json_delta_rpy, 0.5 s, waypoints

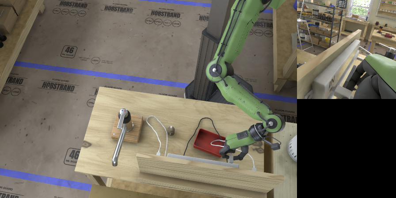R 372 -638 210, 14 -41 -90, -77 -62 15, 5, tips 19 33 106, 18 59 108, 7 45 63, -10 43 55. Base. Camera 440 -1098 1393, -36 32 -88, 72 70 -4

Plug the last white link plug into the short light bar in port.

{"arm": {"position": {"x": 2.8, "y": -2.9, "z": -2.0}, "rotation": {"roll": 0.3, "pitch": -0.2, "yaw": -0.5}, "grip": 0.00, "thumb": {"thumb_x": 0.3, "thumb_y": 5.1, "thumb_z": -2.7}, "index": {"index_x": 0.8, "index_y": -5.2, "index_z": -3.0}, "middle": {"middle_x": 0.0, "middle_y": 0.0, "middle_z": 0.1}, "ring": {"ring_x": 0.0, "ring_y": 0.9, "ring_z": 0.1}}}
